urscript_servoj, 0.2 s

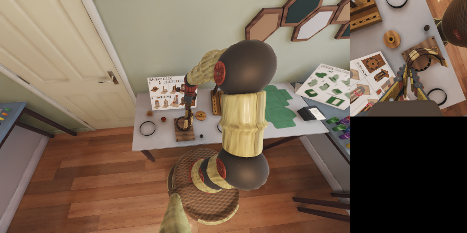R joints 6 0 35 105 0 39 119, 490 -47 214, 1 -1 -100, -82 57 -1, 6. Torso joints 271. Base. Camera 32 174 946, 48 -13 -87, -26 -97 0
servoj([0.0990, 0.0066, 0.6186, 1.8250, -0.0084, 0.6807, 2.0845])
rq_move(244)
set_torso([0.271])
set_base([0.000, 0.000, 0.0000])

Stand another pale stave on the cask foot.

servoj([0.1002, 0.0352, 0.6482, 1.8298, -0.0050, 0.6413, 2.0724])
rq_move(255)
set_torso([0.270])
set_base([0.000, 0.000, 0.0002])
